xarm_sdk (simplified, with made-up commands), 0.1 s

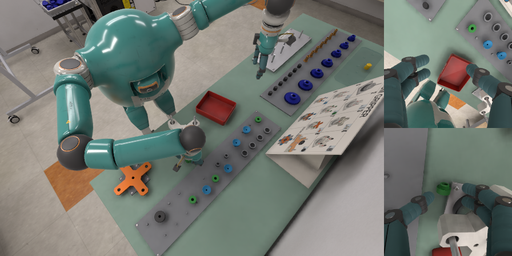R 491 -49 55, -20 -3 -98, -89 -42 20, 41, tips 0 -29 145, 12 28 146, -12 28 146. L 422 333 235, 0 1 -100, 72 -69 0, 54, tips 0 36 145, 12 -36 147, -12 -35 147. Base. Camera 745 -158 756, -43 25 -87, 57 82 -5
right.set_servo_cartesian([491.2, -49.2, 55.5, 168.6, 3.2, -65.5])
right.set_gripper_position(274)
right.move_thumb(0.0, -29.3, 145.4)
right.move_index(11.5, 28.4, 146.3)
right.move_middle(-11.5, 28.5, 146.3)
left.set_servo_cartesian([422.1, 332.7, 235.1, -179.9, -0.5, 46.3])
left.set_gripper_position(366)
left.move_thumb(0.0, 36.3, 145.4)
left.move_index(11.5, -35.5, 146.8)
left.move_middle(-11.5, -34.9, 146.5)
base.move(0.0, 0.0, 0.0)

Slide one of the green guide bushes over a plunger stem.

right.set_servo_cartesian([492.6, -48.6, 37.4, 169.0, 3.5, -66.0])
right.move_thumb(0.0, -29.2, 145.3)
right.move_index(11.5, 28.6, 146.3)
right.move_middle(-11.5, 28.6, 146.3)
left.set_servo_cartesian([422.2, 332.7, 235.1, -179.9, -0.5, 46.3])
left.set_gripper_position(367)
left.move_thumb(0.0, 36.4, 145.3)
left.move_index(11.5, -35.6, 146.8)
left.move_middle(-11.5, -35.0, 146.5)
base.move(0.2, 0.0, 0.0)
